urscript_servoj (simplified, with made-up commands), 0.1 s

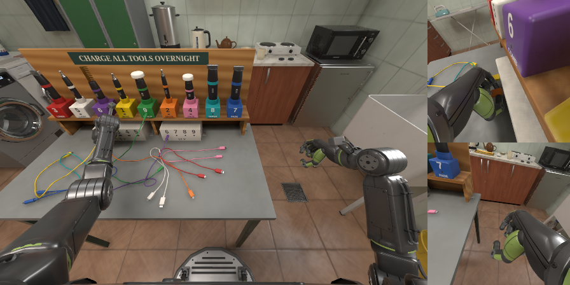R joints 4 36 20 121 50 -84 32, 447 -337 115, 17 42 -89, 96 -28 5, 17, tips 17 25 107, 17 69 107, 6 44 74, -10 40 66, -21 39 60. L joints 49 23 -1 50 -20 -73 92, 638 539 33, 42 7 -91, 10 -99 -3, 4, tips 16 -34 106, 18 -61 110, 7 -46 62, -10 -43 55, -22 -42 50. Torso joints 386. Base. Head 0 46. Camera 100 1 557, 70 0 -72, 0 -100 0
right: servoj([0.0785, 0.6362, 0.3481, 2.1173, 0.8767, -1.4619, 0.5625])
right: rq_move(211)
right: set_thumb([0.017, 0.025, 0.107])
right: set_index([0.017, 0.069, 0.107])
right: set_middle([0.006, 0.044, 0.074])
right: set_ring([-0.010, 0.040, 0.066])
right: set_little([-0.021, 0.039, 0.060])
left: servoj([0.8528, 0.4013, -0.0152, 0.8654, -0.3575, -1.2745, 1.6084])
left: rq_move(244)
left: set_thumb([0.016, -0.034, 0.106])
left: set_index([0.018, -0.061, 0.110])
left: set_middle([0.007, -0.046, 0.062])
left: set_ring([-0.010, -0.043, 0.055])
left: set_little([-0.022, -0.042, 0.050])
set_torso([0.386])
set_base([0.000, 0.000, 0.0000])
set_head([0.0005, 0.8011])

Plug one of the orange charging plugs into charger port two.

right: servoj([0.0797, 0.6362, 0.3468, 2.1146, 0.8765, -1.4611, 0.5615])
right: rq_move(209)
right: set_little([-0.022, 0.040, 0.059])
left: servoj([0.8653, 0.3977, -0.0201, 0.8527, -0.3558, -1.2603, 1.6034])
left: rq_move(255)
left: set_thumb([0.022, -0.057, 0.091])
left: set_index([0.025, -0.034, 0.088])
left: set_ring([-0.011, -0.044, 0.056])
left: set_little([-0.022, -0.042, 0.051])
set_head([-0.0017, 0.7997])
